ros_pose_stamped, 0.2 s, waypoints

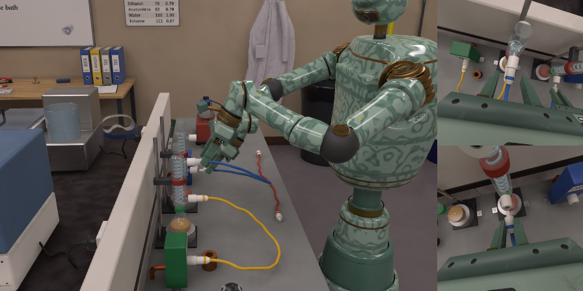R 579 24 143, 60 -1 -80, 0 -100 2, 16. L 594 224 268, 50 0 -87, 0 -100 0, 45. Base. Camera 603 1271 711, -4 -93 -36, -100 5 0
right_pose: {position: {x: 0.5786, y: 0.0243, z: 0.1429}, orientation: {x: 0.948, y: 0.003, z: 0.318, w: 0.008}}
right_gripper: {position: 0.0163}
left_pose: {position: {x: 0.5939, y: 0.2235, z: 0.2684}, orientation: {x: -0.966, y: 0.002, z: -0.257, w: 0.000}}
left_gripper: {position: 0.0453}
base: {forward: 0.0000, left: 0.0000, turn_left: 0.000}

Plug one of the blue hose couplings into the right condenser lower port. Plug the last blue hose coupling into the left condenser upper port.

right_pose: {position: {x: 0.5847, y: 0.0243, z: 0.1434}, orientation: {x: 0.948, y: 0.003, z: 0.319, w: 0.007}}
right_gripper: {position: 0.0003}
left_pose: {position: {x: 0.5813, y: 0.2235, z: 0.2919}, orientation: {x: -0.966, y: 0.002, z: -0.257, w: 0.000}}
base: {forward: 0.0002, left: 0.0000, turn_left: 0.000}
